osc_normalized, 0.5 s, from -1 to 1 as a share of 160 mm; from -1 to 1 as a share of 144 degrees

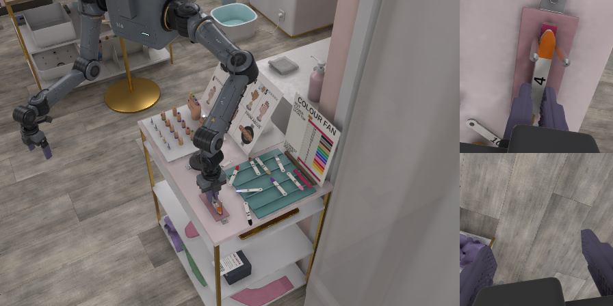R 526 -261 696, 0 0 -100, 0 -100 0, 94. L 441 583 817, 0 -1 -100, 86 -51 0, 13. Base. Camera 1297 1164 2097, -60 -36 -71, -51 86 0

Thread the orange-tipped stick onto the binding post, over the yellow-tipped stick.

[0.000, 0.000, 0.000, 0.000, 0.000, 0.000, -1.00, 0.001, 0.000, -0.005, 0.000, 0.000, 0.000, 0.49, 0.000, 0.000, 0.000]
